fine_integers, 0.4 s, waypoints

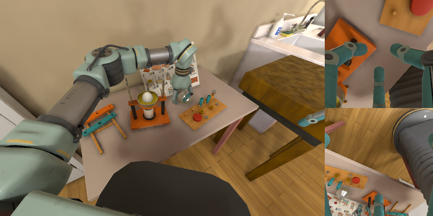R 331 -367 342, 0 0 -100, -64 77 0, 142, tips 0 -82 147, 71 41 147, -71 41 147. L 584 33 155, 0 -1 -100, 10 -99 1, 40, tips 0 28 146, 24 -14 147, -24 -13 146. Base. Camera 99 19 599, 67 13 -73, 20 -98 0
33061,-36687,34191,-10732,29519,-71,14210,0,-8183,14668,7070,4082,14674,-7072,4081,14673,58372,3260,15493,31303,1627,60,3951,0,2756,14645,2420,-1390,14668,-2431,-1350,14603,0,0,0

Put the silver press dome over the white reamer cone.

33296,-37158,33950,-10742,29537,4,14210,0,-8180,14669,7067,4080,14675,-7068,4078,14675,58556,2845,15371,31340,1621,10,3996,0,2782,14653,2473,-1368,14612,-2467,-1358,14613,5361,-8327,1377
